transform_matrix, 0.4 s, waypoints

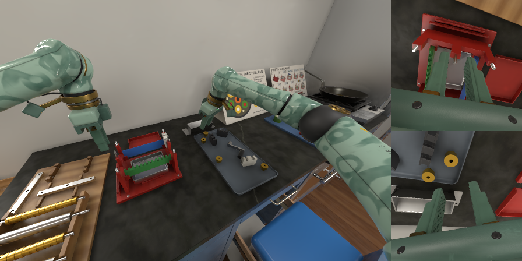R 647 -167 1040, 24 20 -95, -63 78 0, 33. L 518 183 1096, -4 0 -100, 97 26 -4, 22. Base. Head -12 34. Camera 171 -19 1347, 81 -18 -57, -21 -98 0
right matrix: -0.738 -0.629 0.242 0.647 -0.597 0.777 0.198 -0.167 -0.313 0.002 -0.950 1.040; gripper: 0.033
left matrix: -0.257 0.966 -0.039 0.518 0.966 0.257 -0.004 0.183 0.006 -0.039 -0.999 1.096; gripper: 0.022
base: 0.000 0.000 0.000
head: -0.215 0.600

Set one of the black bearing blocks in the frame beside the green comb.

right matrix: -0.531 -0.828 0.182 0.683 -0.786 0.561 0.259 -0.290 -0.317 -0.006 -0.948 0.998
left matrix: -0.257 0.966 -0.039 0.518 0.966 0.257 -0.003 0.183 0.007 -0.039 -0.999 1.096
